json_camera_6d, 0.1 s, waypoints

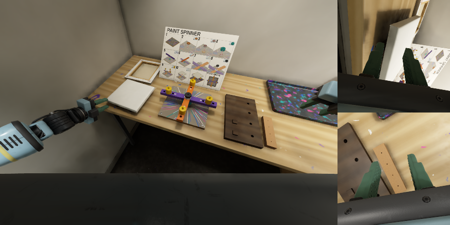R 521 -14 409, 25 26 93, 81 47 -35, 44. L -337 -48 608, 38 -42 82, 16 -85 -51, 32. Base. Head 0 53. Camera 505, 0 -60 -80
{"right": {"position": [0.521, -0.014, 0.409], "rotation": [0.527, -0.845, 0.095, 0.811, 0.467, -0.352], "gripper": 0.044}, "left": {"position": [-0.337, -0.048, 0.608], "rotation": [-0.912, -0.324, 0.252, 0.160, -0.847, -0.507], "gripper": 0.032}, "base": [0.000, 0.000, 0.000], "head": [0.000, 0.924]}

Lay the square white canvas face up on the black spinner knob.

{"right": {"position": [0.541, -0.008, 0.402], "rotation": [0.562, -0.824, 0.069, 0.782, 0.502, -0.371], "gripper": 0.044}, "left": {"position": [-0.337, -0.048, 0.608], "rotation": [-0.913, -0.321, 0.250, 0.162, -0.850, -0.501], "gripper": 0.032}, "base": [0.001, 0.000, 0.000], "head": [0.003, 0.920]}
